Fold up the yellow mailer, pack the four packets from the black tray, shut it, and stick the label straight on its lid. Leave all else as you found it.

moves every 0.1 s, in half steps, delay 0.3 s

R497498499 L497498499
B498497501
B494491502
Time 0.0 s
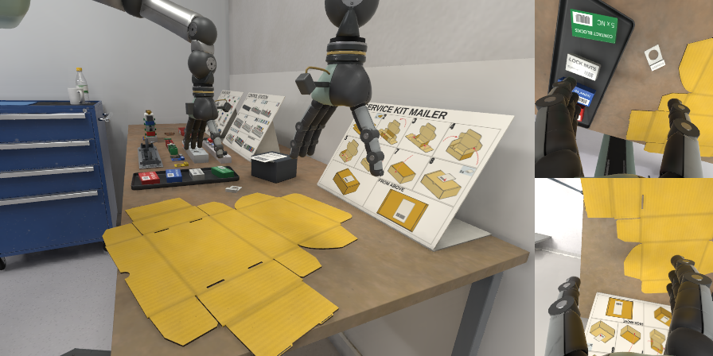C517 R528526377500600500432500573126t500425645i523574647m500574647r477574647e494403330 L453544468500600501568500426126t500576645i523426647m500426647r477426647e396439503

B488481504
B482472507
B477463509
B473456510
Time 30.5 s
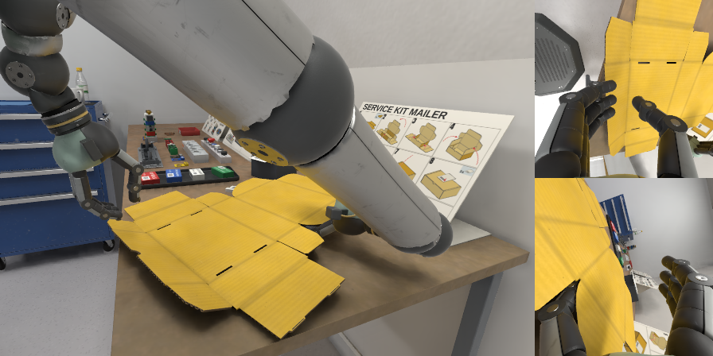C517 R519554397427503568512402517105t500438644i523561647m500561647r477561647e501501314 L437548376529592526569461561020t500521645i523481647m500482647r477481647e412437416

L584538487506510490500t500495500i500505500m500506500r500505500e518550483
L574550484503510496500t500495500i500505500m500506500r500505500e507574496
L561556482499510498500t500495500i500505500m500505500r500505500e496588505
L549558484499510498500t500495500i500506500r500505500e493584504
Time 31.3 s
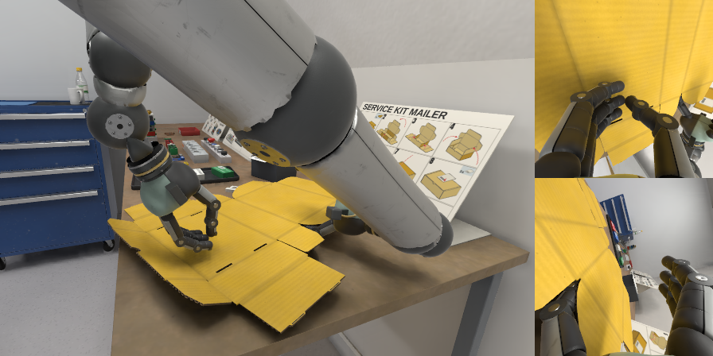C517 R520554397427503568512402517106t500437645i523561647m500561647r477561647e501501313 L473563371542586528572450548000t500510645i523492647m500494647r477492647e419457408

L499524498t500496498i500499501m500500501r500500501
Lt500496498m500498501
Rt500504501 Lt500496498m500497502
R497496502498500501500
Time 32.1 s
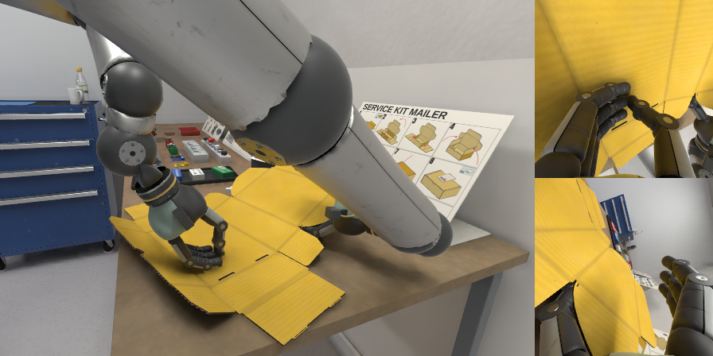C517 R519554396427504568511402517108t500435644i523561647m500561647r477561647e501501313 L475571370543586526573449545000t500512645i523500644m500499644r477500644e418466408

Rt500506502e511488496 Lt500496498
R497496499 Lt500497498m500495503
Re502490512 Lm500494503
Rt500506501 Lr500496502
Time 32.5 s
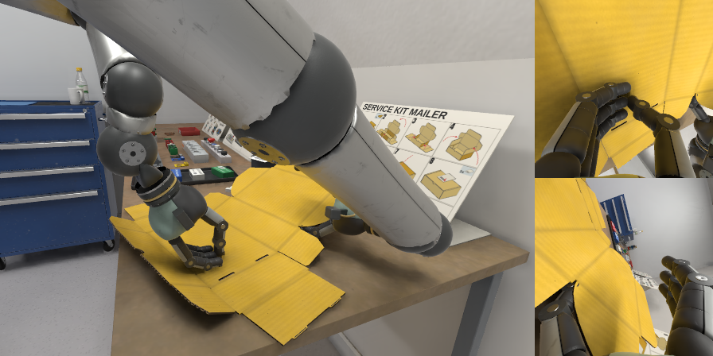C517 R519554397427504568511402517107t500436644i523561647m500561647r477561647e502500313 L475571370543586526573449545000t500512645i523500644m500499643r477500644e418466408

Re490494531 Lt500497499
R497498499e479498544
Re471504546 Lt500498499m500493503
R495494498503498496500e474504535 L497514499501500497500
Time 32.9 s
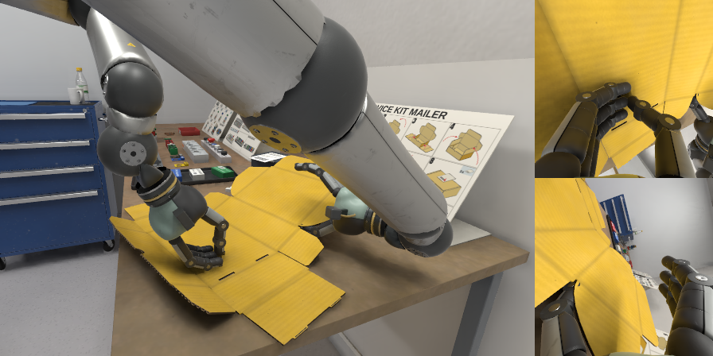C517 R519553397427503568512402517106t500437645i523561647m500561647r477561647e503498314 L475571370543586526573449545000t500513644i523501644m500499643r477500644e418466408

R490486490514496488500e495490516 L496516497508500486500e495532496
R486480483524496482500e520478491 L495516496515498478500e493554495
R484478479530494476500e530476481 L495516496517498472500t500498499e484564493
R481476474538492470500e532476475 L495520496521498463500m500492503e486568483
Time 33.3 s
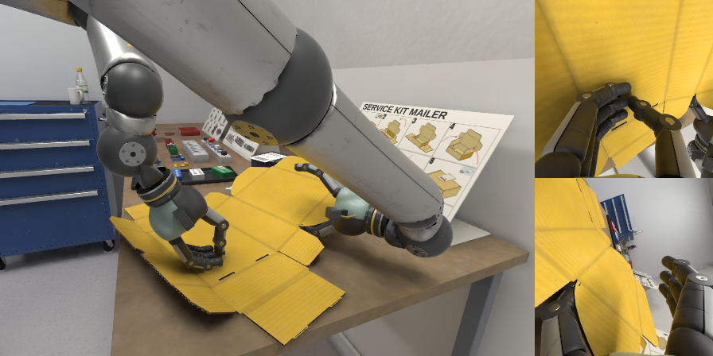C517 R519553396427503568510402516105t500438645i523561647m500561647r477561647e498498322 L475571370544586527573448545000t500513644i523501644m500499643r477501644e418466408

R476474470543490467500 L495522496524498461500
R475474468544490464500t500504501 L498522497515498473500
R477478467544488464500 Lt500497499
R476484465543486462500 L503524501t500497499m500489504
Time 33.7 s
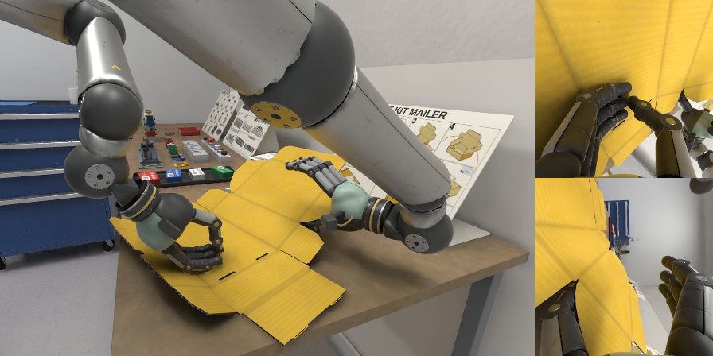C517 R516549393425502566492401494105t500438645i523561647m500561647r477561647e503493319 L475570370560571537561430537000t500514644i523502644m500500643r477501644e415477407

R473490465543486462500
R472492463543486462500 Lt500497499m500488504
R473496465540484461500 L503524501503498496500
R477504467537480459500 Lt500498499
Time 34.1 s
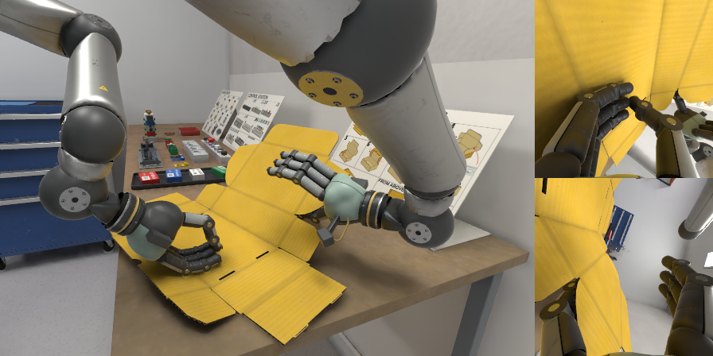C517 R510545386420503560467414461106t500437645i523561647m500561647r477561647e512488307 L474569369566563541553422533000t500515644i523503643m500502642r477502644e414482405

R479510466536478457500
R481514467534478458500t500505500
R481516467534478458500
R484516468531474457500t500505500 Lt500497499
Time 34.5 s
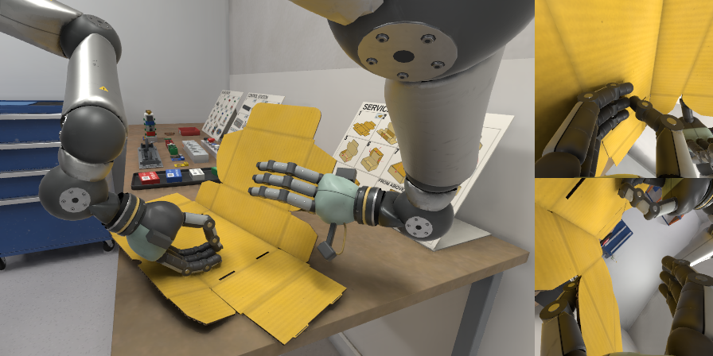C517 R504545378415511552452443433106t500437645i523561647m500561647r477561647e517483295 L474570369566563541553422533000t500516645i523503643m500502642r477502644e414482405

R490516469527472458500
R494518473525468459500t500505501
R497522474522466458500
R498522476521464456500
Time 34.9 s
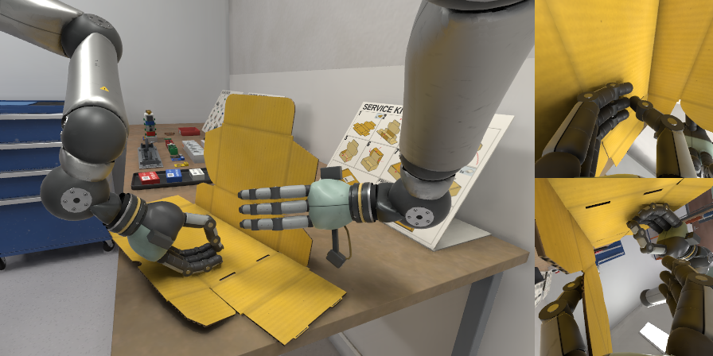C517 R500549371413527541453478415105t500437645i523561647m500561647r477561647e520475291 L475570369566563541553422533000t500516644i523503643m500502642r477502644e414482405

R496522477519464457500e506458519
R496522477516466459500
R494522478514466455500
R494522478511464455500t500503501e501464506
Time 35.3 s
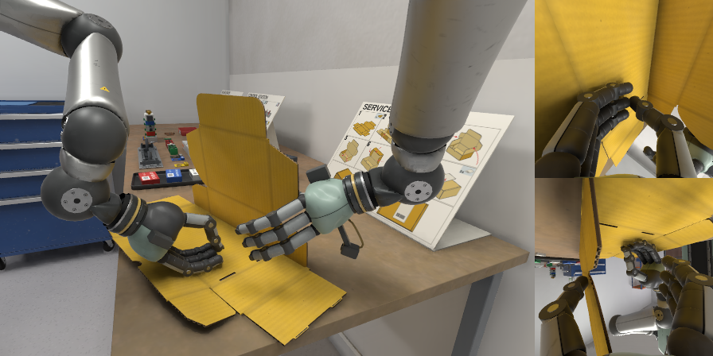C517 R499553365417548527474507404105t500438645i523561647m500561647r477561647e523464294 L475570369566563541553422533000t500516644i523503643m500502642r477502644e414482405

R492524477509468454500e504480495
R486526476504474459500e503490489
R486524478500482468500
R491514489499492482500
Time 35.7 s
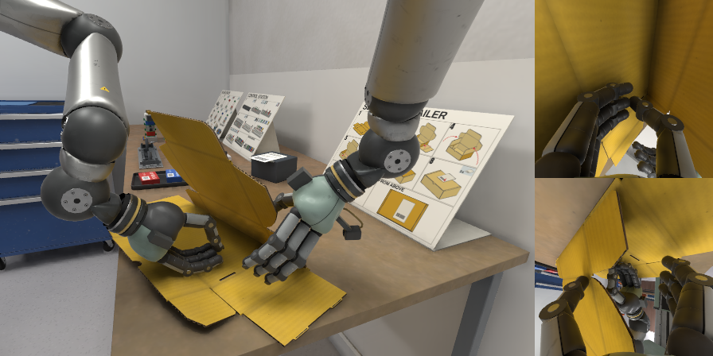C517 R498558360431571514504523403105t500438645i523561647m500561647r477561647e523456294 L475570369566563541553422533000t500516644i523503643m500502642r477502644e414482405

hold
R494508497496498497500 Lt500484493i500499500m500495502r500499500
Rt500507502 Lt500473486i500505497m500502499r500505497
R494506497496498500500 Lt500468482i500507496m500505497r500508496
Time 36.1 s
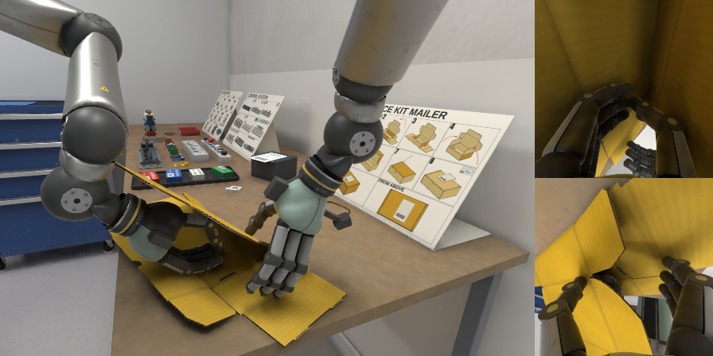C517 R497563357449585508522523405107t500435644i523561647m500561647r477561647e524454292 L475570369566563541553422533000t500516644i523503643m500502642r477502644e414481405

Rt500508502 Lm500506497
Rt500509502 Lt500469482r500504498
Lt500469482m500508496r500501499
Rt500510503
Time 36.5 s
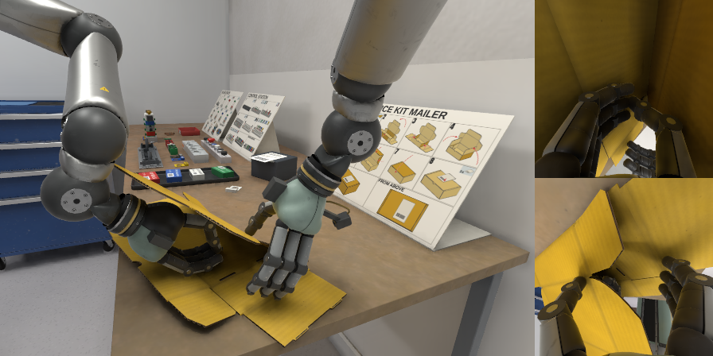C517 R497563356449586508523523405108t500435644i523561647m500561647r477561647e524453291 L475570369566563541553422533000t500513644i523506641m500502642r477506641e414482405

Lt500469482
Rt500510503 Lm500509495
Rt500511502 Lt500468482
Lm500510495
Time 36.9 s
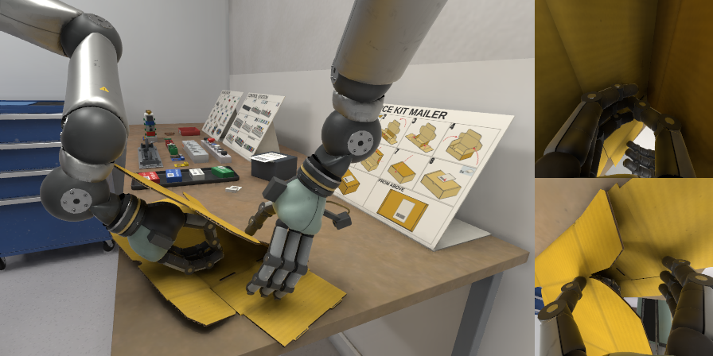C517 R497563356449586508523523405108t500435644i523561647m500561647r477561647e524453291 L475570369566562541553422533000t500512644i523510639m500501643r477510639e414482405

hold
Lt500468481m500511495
Rt500511502
hold
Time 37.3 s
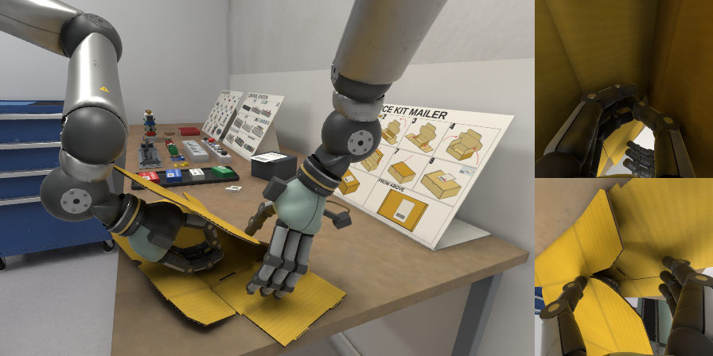C517 R497563357449586509523523405107t500436645i523561647m500561647r477561647e524453291 L475570369567562541553422533000t500511645i523510639m500501644r477510639e414482405

hold
Lt500473485i500497502m500507496r500497502
Lt500479489i500494503m500503497r500494503
Lt500485493i500492504m500499499r500492504
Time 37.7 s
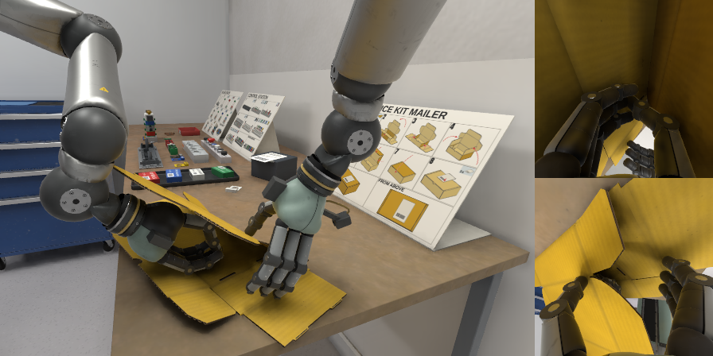C517 R497563357449586509523523405106t500437645i523561647m500561647r477561647e524453291 L475570369567562541553422533000t500512645i523510639m500501645r477510639e414482405

Lt500492497i500491505m500495501r500491505
Lt500496498i500491504m500492502r500491504
Rt500512501 Lt500496498
Lm500491503
Lt500489495i500496502m500494502r500496501
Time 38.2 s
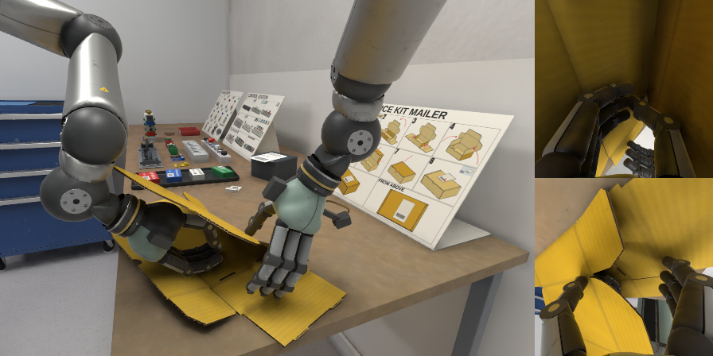C517 R497563357449586508523523405106t500437645i523561647m500561647r477561647e524453291 L475570369566562541553422533000t500513646i523503643m500502644r477503643e414482405

Lt500477489i500501499m500501499r500501499
Lt500468481i500506496m500506496r500507496
Lt500467480i500507496m500507496
Li500505497m500508496
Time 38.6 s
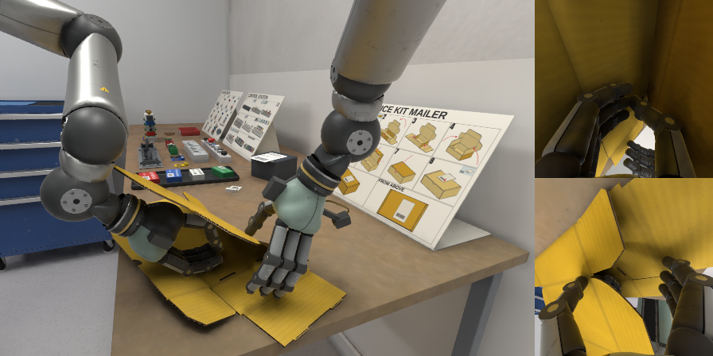C517 R497563357449586508523523405106t500437645i523561647m500561647r477561647e524453291 L475570369566562541553422533000t500515646i523503643m500502643r477503643e414482405

Rt500511502 Li500502499
Lt500468481m500509495
hold
hold
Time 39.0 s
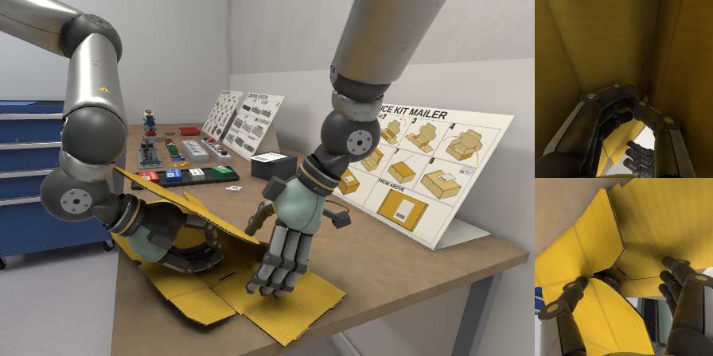C517 R497563357449586508523523405105t500437644i523561647m500561647r477561647e524453291 L475570369566562541553422533000t500512645i523509639m500502643r477509640e414482405

Lt500470483i500499501m500508496r500499501
Lt500476487i500496502m500504497r500496502
Rt500512503 Lt500482491i500493504m500500499r500493504
Lt500489495i500491505m500496501r500491505
Lt500496498i500490505m500492503r500490505
Lt500490496i500495502m500495502r500495502
Lt500478489i500501499m500501499r500501498
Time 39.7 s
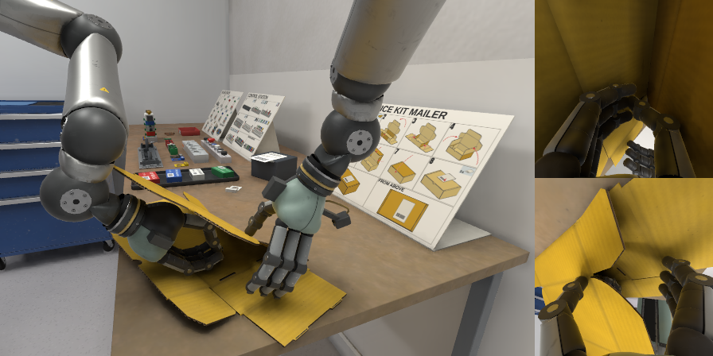C517 R497563357449586508523523405106t500437645i523561647m500561647r477561647e524453291 L475570369566562541553422533000t500513645i523506641m500502643r477506641e414482405

R496506497496500505500 Lt500467481i500506497m500507496r500507496
R505492509494510522500 Lt500466480i500506497m500507496r500506496
R512478521493520541500 Li500505497m500508495
R513474527491528549500t500508501 Lr500502499
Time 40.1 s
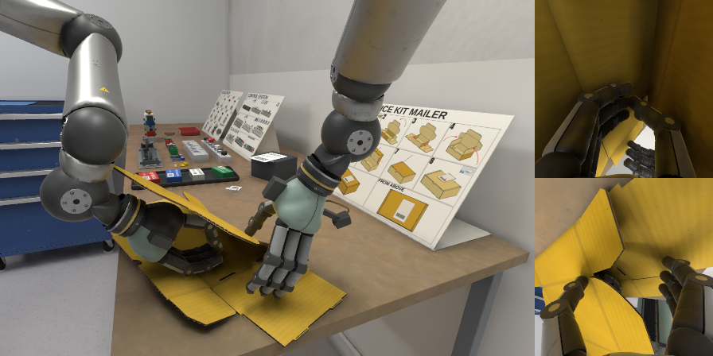C517 R497563357449586508523523405105t500437645i523561647m500561647r477561647e524453291 L475570369566562541553422533000t500514645i523504642m500502643r477504643e414482405

R511474528489534550500t500503500 Lm500509495
R505476525483536548500t500500499
R501478522480534546500t500497499
R501480522479534544500t500495499 Lt500467480m500510495
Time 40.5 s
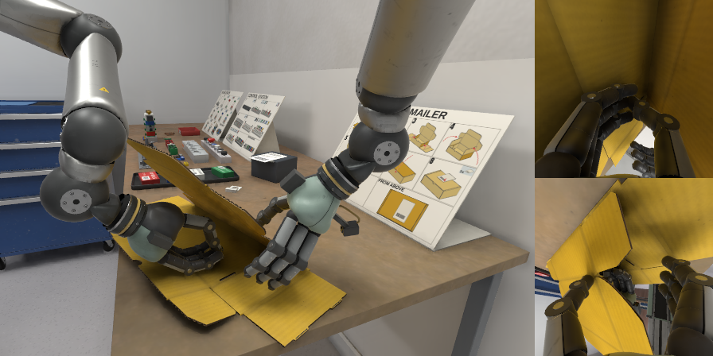C517 R498558360431572514504523403097t500446647i523561647m500561647r477561647e523458293 L475570369566562541553422533000t500512645i523509639m500502643r477509639e414482405

R504480523478534542500t500494499 Lt500472485i500497502m500506497r500497502
R506480524477530540500t500494499 Lt500479489i500494503m500502498r500494503
R507482526476528539500t500495499 Lt500485493i500492505m500499500r500492504
R507482526475526537500 Lt500492496i500491504m500495501r500491504
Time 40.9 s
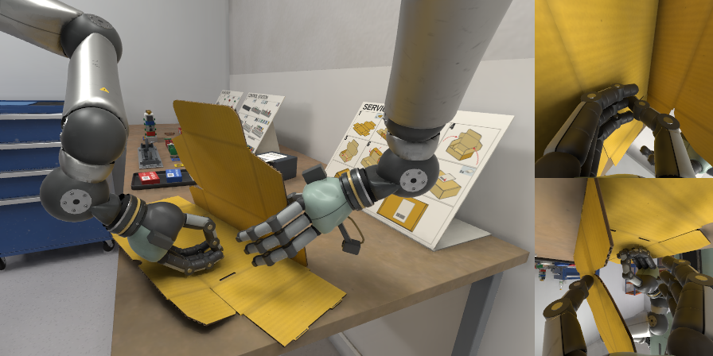C517 R499553365416548526473505404098t500444646i523561647m500561647r477561647e522467295 L475570369566562541553422533000t500512645i523510639m500502644r477510639e414482405

R507482526474526535500 Lt500496498i500491504m500492503r500491504
R507482526472528536500 Lm500491503
R507484521476526534500t500499500 Lt500495498i500493503m500490503r500493503
R505490513487516521500
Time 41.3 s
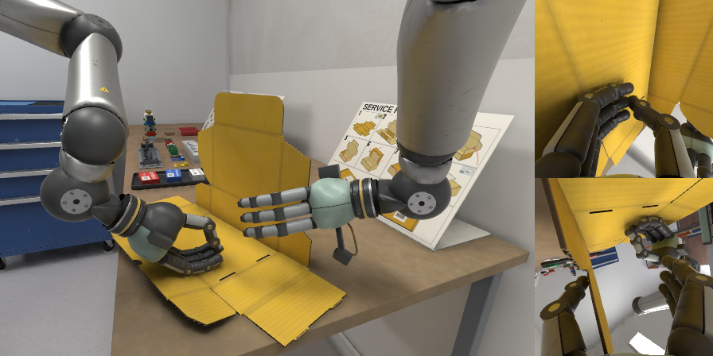C517 R501549371412528538456477413104t500439645i523561647m500561647r477561647e520475296 L475570369566562541553422533000t500514646i523504643m500502643r477504643e414482405

Lt500495497
hold
R498500501500500500500 Lt500496498m500489504
hold
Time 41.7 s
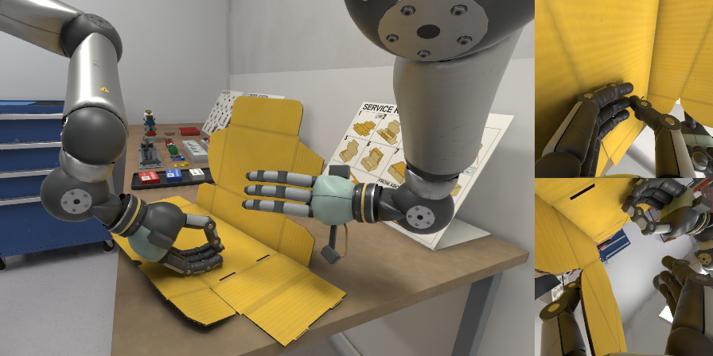C517 R502545375414515549450453427105t500438645i523561647m500561647r477561647e518482295 L475570369566562541553422533000t500515646i523503643m500502643r477503643e414482405

R504500495 L501520502500498500500
R530496472 L505518504489500518500t500496498
R559492449 L508512507478500535500m500488503
R572490437 L500494509478498535500
R567490435496502500500 L488472511482496529500t500497499
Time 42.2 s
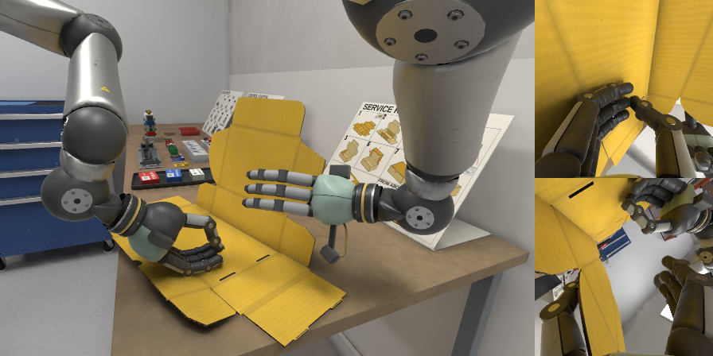C517 R503545375414515550450453428106t500437645i523561647m500561647r477561647e518482295 L475570369566563541554423534000t500516645i523503643m500503642r477503643e414482405

R546484440482510496500 L471444514487494518500t500493497i500499500m500495502r500500499
R523480446469518494500 L459428516491492509500t500482491i500507497m500507497r500507496e493446524
R497482458462522494500 L446436514497490506500t500473484i500513494m500515494r500513494e505428518
R484486472460522495500e496500395 L440446515497490506500t500509503i500497502m500494502r500497502e508416509
